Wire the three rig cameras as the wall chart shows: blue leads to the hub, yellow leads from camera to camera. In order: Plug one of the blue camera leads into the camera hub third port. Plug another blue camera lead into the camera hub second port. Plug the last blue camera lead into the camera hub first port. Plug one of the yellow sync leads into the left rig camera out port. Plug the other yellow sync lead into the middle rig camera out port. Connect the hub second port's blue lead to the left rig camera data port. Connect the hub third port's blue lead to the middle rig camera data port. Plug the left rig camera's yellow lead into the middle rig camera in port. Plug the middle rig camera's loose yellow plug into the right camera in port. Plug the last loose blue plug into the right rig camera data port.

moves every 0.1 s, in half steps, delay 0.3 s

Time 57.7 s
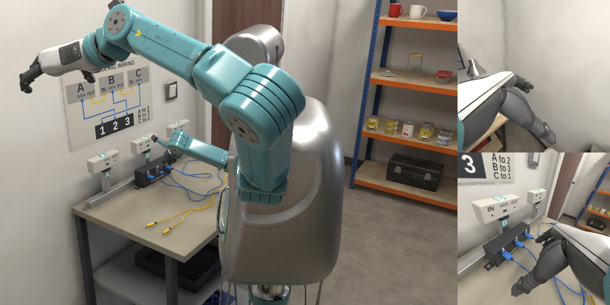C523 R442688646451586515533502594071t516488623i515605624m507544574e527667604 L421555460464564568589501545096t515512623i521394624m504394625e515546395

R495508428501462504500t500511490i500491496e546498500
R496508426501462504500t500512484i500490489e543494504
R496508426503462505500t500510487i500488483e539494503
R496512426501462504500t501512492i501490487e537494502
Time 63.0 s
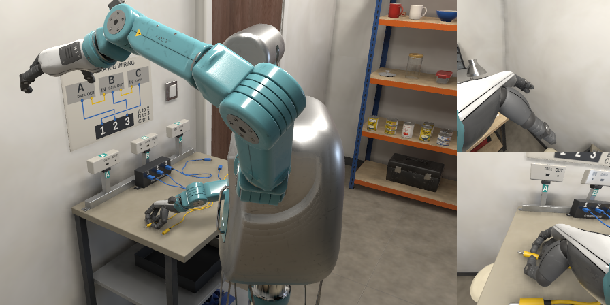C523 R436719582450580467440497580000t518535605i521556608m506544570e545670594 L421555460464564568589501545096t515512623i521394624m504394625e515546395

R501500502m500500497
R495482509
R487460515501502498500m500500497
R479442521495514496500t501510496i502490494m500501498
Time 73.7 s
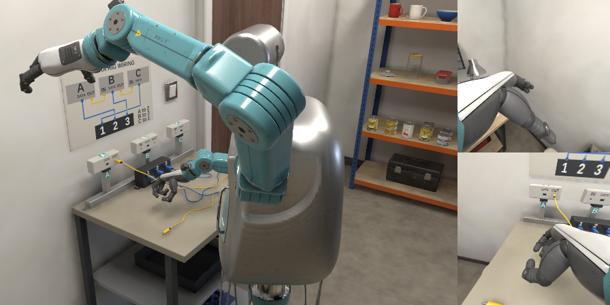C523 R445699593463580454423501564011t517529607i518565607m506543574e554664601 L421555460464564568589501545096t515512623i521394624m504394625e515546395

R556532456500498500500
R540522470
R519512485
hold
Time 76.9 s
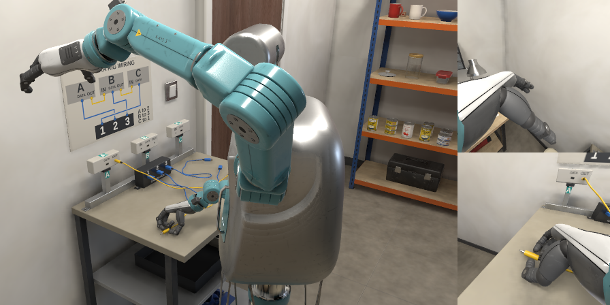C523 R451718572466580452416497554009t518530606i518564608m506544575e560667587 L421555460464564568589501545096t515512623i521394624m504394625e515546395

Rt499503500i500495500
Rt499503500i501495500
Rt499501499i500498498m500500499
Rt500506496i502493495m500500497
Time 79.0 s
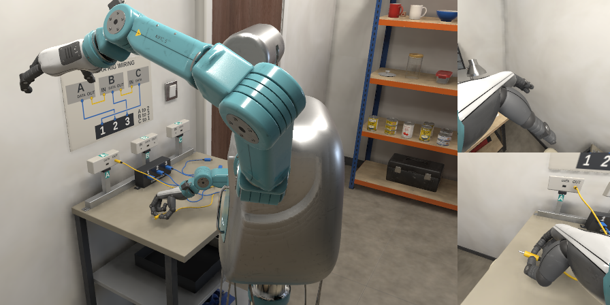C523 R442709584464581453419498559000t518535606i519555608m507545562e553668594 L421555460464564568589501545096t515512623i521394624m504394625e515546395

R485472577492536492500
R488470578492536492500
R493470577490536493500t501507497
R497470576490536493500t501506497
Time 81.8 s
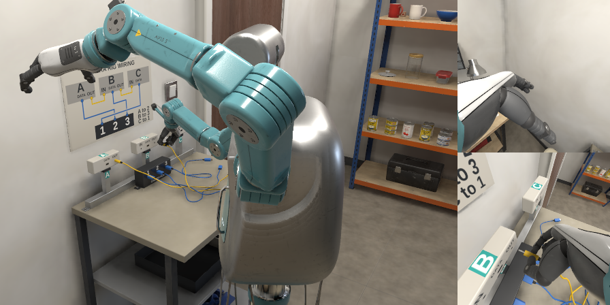C523 R434681680447584495552537577000t519535606i520555608m507545562e500650616 L421555460464564568589501545096t515512623i521394624m504394625e515546395

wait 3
R491502504
R484502506
R483500508
R488498505
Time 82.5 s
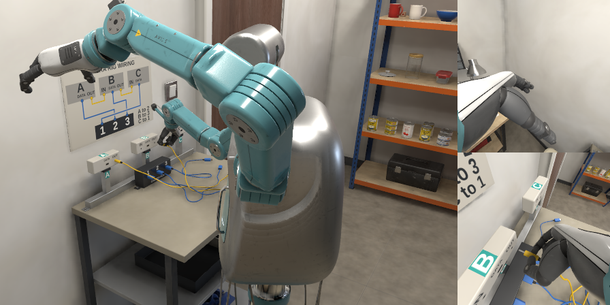C523 R434681680447584495552537577000t519535606i519555608m507545562e500650616 L421555460464564568589501545096t515512623i521394624m504394625e515546395

R493500504
R493500504
R495500505
R495500503
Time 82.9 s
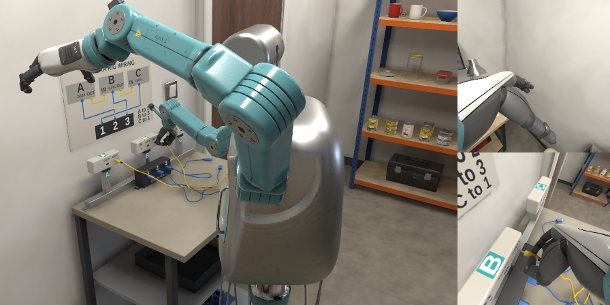C523 R431682681447584495552537577000t519535606i519555608m507545562e498648616 L421555460464564568589501545096t515512623i521394624m504394625e515546395

hold
hold
hold
R495500503498504499500t501507497i501493496
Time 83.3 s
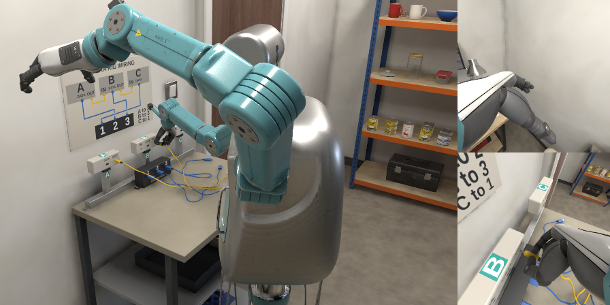C523 R430682682447584495552537577000t518535606i519555608m507545562e496647616 L421555460464564568589501545096t515512623i521394624m504394625e515546395

R493500504499506498500
R490498506499508498500t502510496i502491495
R488500507499508498500t502511494i502489494
R487500509499508498500t503513493i502487492
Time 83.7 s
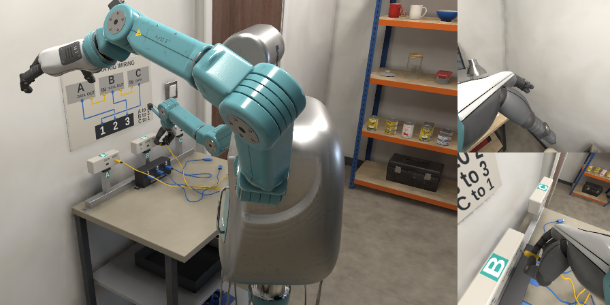C523 R430682682447584495553538576000t518535606i519555608m507545562e496646616 L421555460464564568589501545096t515512623i521394624m504394625e515546395

R486498506499506498500t503515492i501485490
R486496506499508498500t504516491i502484489
R487498509499510498500t505518489i504483488
R487500509500502500500
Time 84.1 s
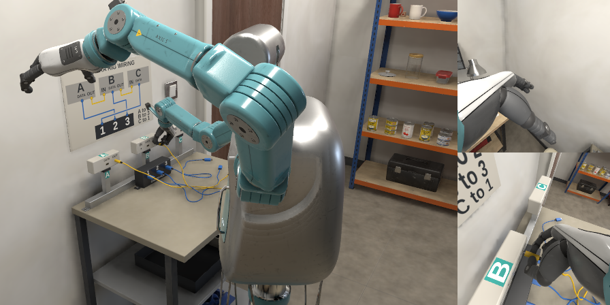C523 R429682683448586497558537573000t517535606i521555608m507545562e492643617 L421555460464564568589501545096t515512623i521394624m504394625e515546395

R487502509501494502500
R489502509501496502500t505518490
R490500506500504500500
R492500506499506498500
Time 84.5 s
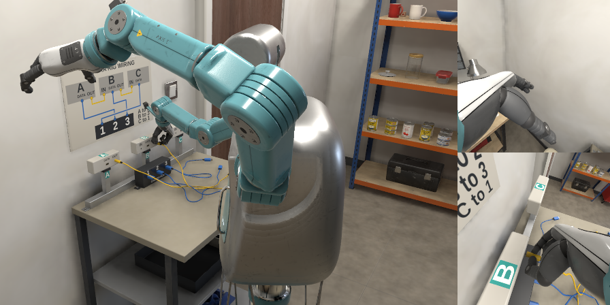C523 R428681683450586499561537570000t517536606i519555608m507545562e490640617 L421555460464564568589501545096t515512623i521394624m504394625e515546395

hold
R492500506500500500500
hold
hold
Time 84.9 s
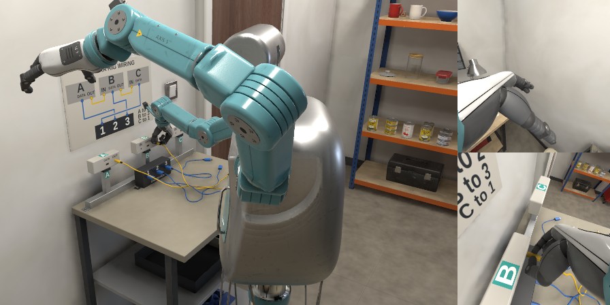C523 R427681684449586499561537570000t517536606i519555608m507545562e489639617 L421555460464564568589501545096t515512623i521394624m504394625e515546395

R495502503501496502500
R499502502501492502500
R504502499501492502500
R505500497501492502500
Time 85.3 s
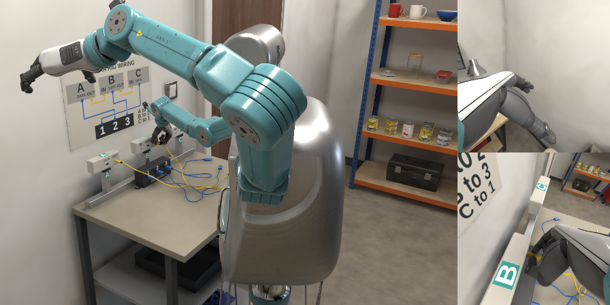C523 R427681684449586498561537570000t517536606i519555608m507545562e489639617 L421555460464564568589501545096t515512623i521394624m504394625e515546395

R505500497
hold
hold
R499500502t502514492i503487492
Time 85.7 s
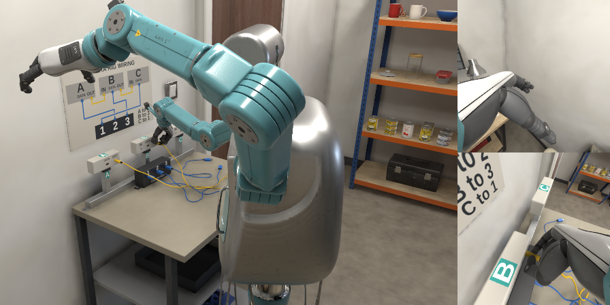C523 R427681684448585497556537574000t519536606i519555608m507545562e492642617 L421555460465564568589501545096t515512623i521394624m504394625e515546395

R495500505t501505498i501495498
Rt500499500i500501500
Rt501498500
Rt501498500i500502500
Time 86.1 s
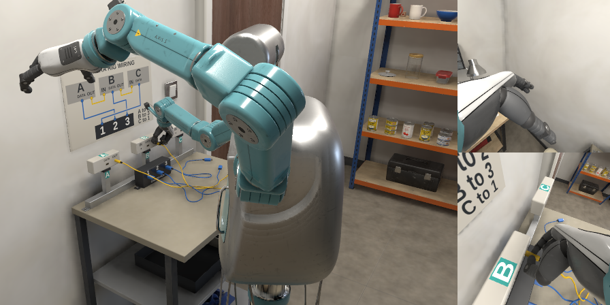C523 R427681683448585496556538574000t519536606i519555608m507545562e492642617 L421555460464564568589501545096t515512623i521394624m504394625e515546395

R500502500t501497500i500502500
R503500497t500495500i499507499m500499502
R507498498t499494501i499508499m500499506
R516484496t498498500i499505500
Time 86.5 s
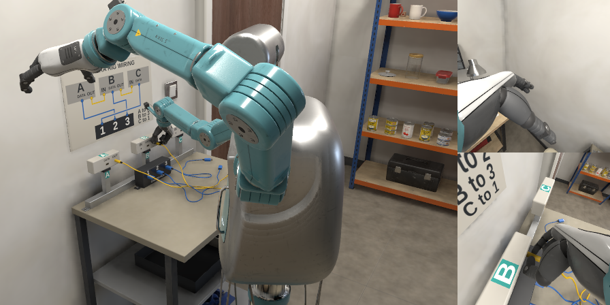C523 R427681684448585496556537574003t519533606i519557608m507545562e491642617 L421555460465564568589501545096t515512623i521394624m504394625e515546395

R531468494m500500506
R553456482504494501500m500500506
R573456469508486502500t500501500
R582464453510478503500m500500503
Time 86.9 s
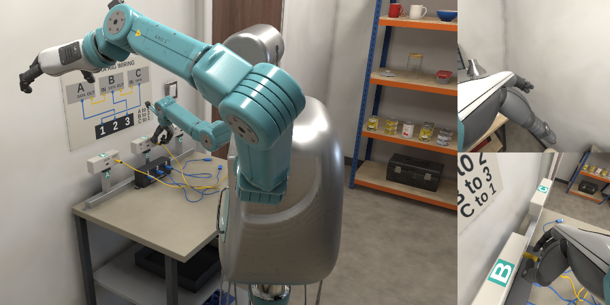C523 R429679683448585496556537574011t518528607i518565608m507544568e493643617 L421555460465564568589501545096t515512623i521394624m504394625e515546395

R579472441512474501500e596556485
R562480426514472502500
R543484413513472504500
R520488402512472503500
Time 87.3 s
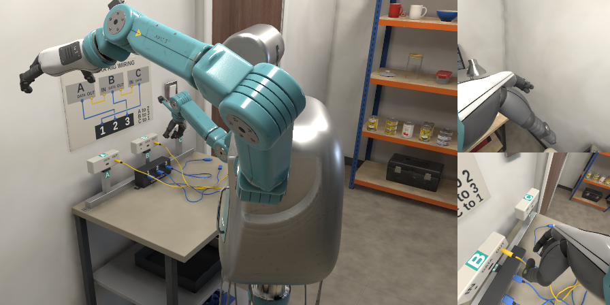C523 R444671676446584496547533582010t518530607i517565608m507544573e506653616 L421555460465564568589501545096t515512623i521394624m504394625e515546395

R500490398512472503500
R483494398514472502500e528524466
R473496399513472504500e521518471
R469496398513472504500e514516473
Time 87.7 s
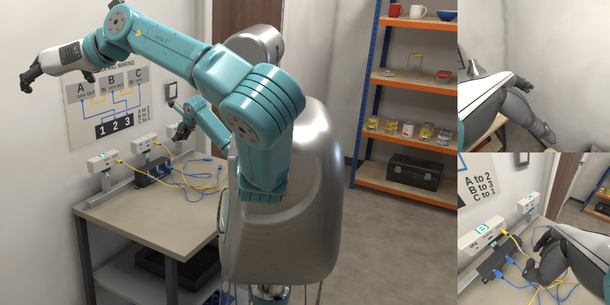C523 R452667658445584495529525592010t518530607i517565608m507544574e522663609 L421555460465564568589501545096t515512623i521394624m504394625e515546395

R471496398513474504500e511514476
R470496400513474504500
R470496402513472504500
R470496402513472504500
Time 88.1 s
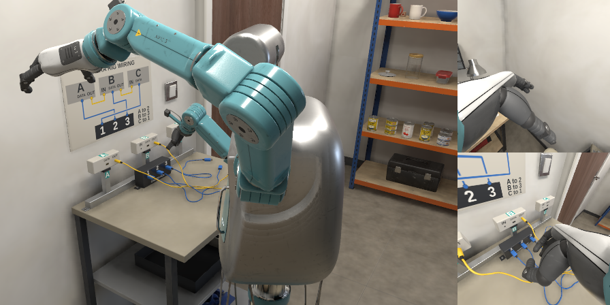C523 R446666636445583493510515598010t518530607i517565608m507544574e526667603 L421555460464564568589501545096t515512623i521394624m504394625e515546395

R471496404512474503500
R478496423510478503500e494504490
R486498448506486502500e499500498
R493500475502492501500e501500498
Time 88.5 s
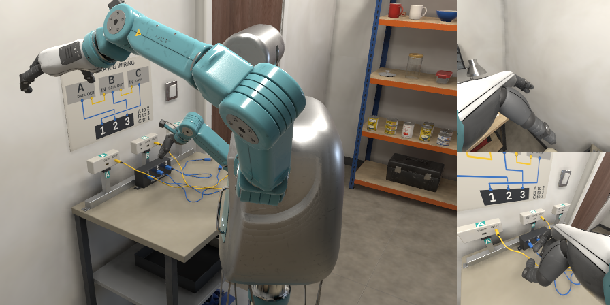C523 R440665616444582491491504599010t518530607i517565608m507544574e527670598 L421555460464564568589501545096t515512623i521394624m504394625e515546395

Re501500498
hold
hold
hold
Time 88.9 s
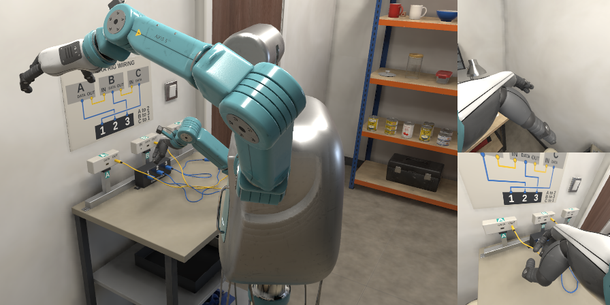C523 R437664606444582489482500598010t518530607i517565608m507544574e526670596 L421555460464564568589501545096t515512623i521394624m504394625e515546395

hold
hold
R501500502
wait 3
Lm500501500
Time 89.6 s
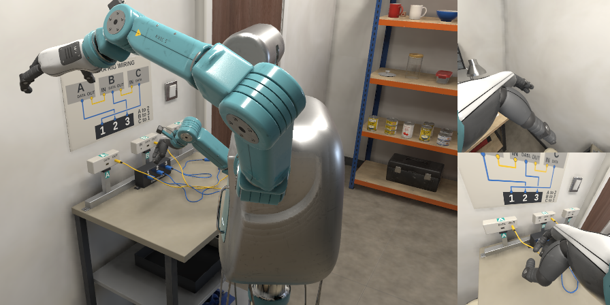C523 R437665607444582489482501598010t518530607i517565608m507544574e526670596 L421555460464564568589501545096t515512623i521394624m504394625e515546395

Li498500500m500515500
Li496500500m500547485
Li495500500m501554465
Lm502540454
Li498500500m502516466
hold
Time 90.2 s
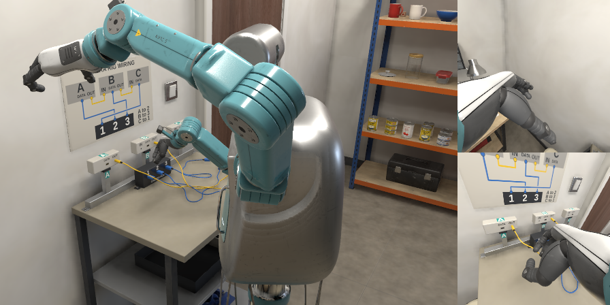C523 R437665607444582489482501598010t518530607i517565608m507544574e526670596 L421555460464564568589501545085t515512623i518395624m504430617e515546395

Lm500501494
hold
B499498497
B498492489
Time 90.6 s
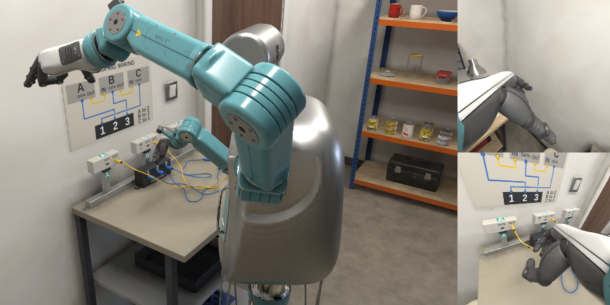C523 R437665607444582489482501598010t518530607i517565608m507544574e526670596 L421555460464564568589501545072t515512623i516395624m506456576e515546395

B496483477
B494475464
B492467453
B490461444
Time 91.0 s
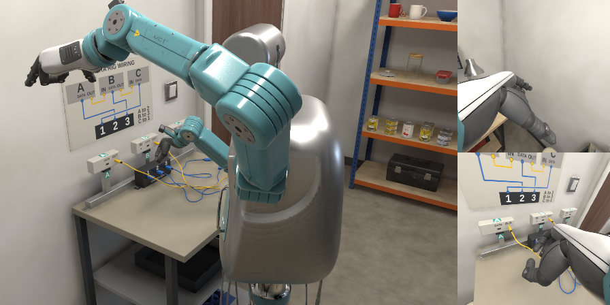C523 R440664610444582491484500599010t518530607i517565608m507544574e528670598 L420555464466564569590501543072t515512623i515394624m506456574e514546396

B489455437
B487451430
B486448426
B485447423
